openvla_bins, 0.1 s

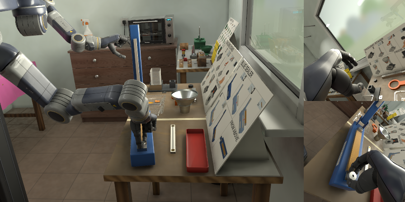R -36 135 935, 7 93 37, 12 -38 92, 17, tips 17 29 125, 24 60 125, 6 62 125, -10 43 56, -22 41 51. L -121 -246 1389, 72 53 45, -62 78 8, 48, tips 15 -15 124, 24 -78 125, 6 -79 125, -10 -40 66, -21 -39 59. Base. Camera 554, -7 -93 -37

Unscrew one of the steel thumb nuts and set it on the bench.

128 128 128 127 119 125 7 128 128 128 128 128 128 128 128 128 128 128 128 128 128 128 128 128 128 128 128 128 128 128 128 128 128 128 128 128 128 128 128 128 128 128 128 128 128 128 128
